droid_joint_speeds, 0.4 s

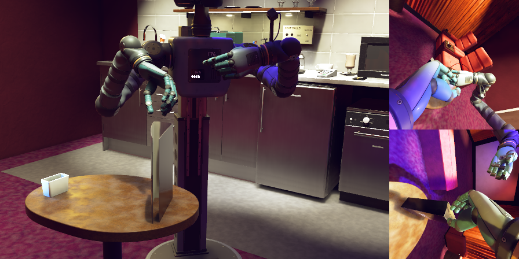R joints 38 39 -3 116 -118 93 126, 489 -220 256, 58 -20 -79, 30 95 -2, 22, tips 15 28 125, 21 65 126, 4 65 125, -12 65 122, -28 68 109. L joints 69 10 -29 65 -77 81 -142, 478 -73 387, -65 -73 -20, -76 63 14, 8, tips 15 -30 124, 15 -63 125, 6 -44 75, -10 -40 66, -21 -39 60. Torso joints 678. Camera 1589 -357 466, -95 21 -23, 21 98 2

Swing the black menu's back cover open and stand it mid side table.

[0.24, -0.02, -0.06, -0.70, 0.30, -0.15, -0.81, 0.78, 0.000, 0.000, 0.000, 0.000, 0.000, 0.000, 0.000, 0.000, 0.000, 0.000, 0.000, 0.000, 0.000, 0.000, 0.000, 0.00, 0.00, 0.00, 0.00, 0.00, 0.00, 0.00, 0.91, 0.000, 0.000, 0.000, 0.000, 0.000, 0.000, 0.000, 0.000, 0.000, 0.000, 0.000, 0.000, 0.000, 0.000, 0.000, 0.000]
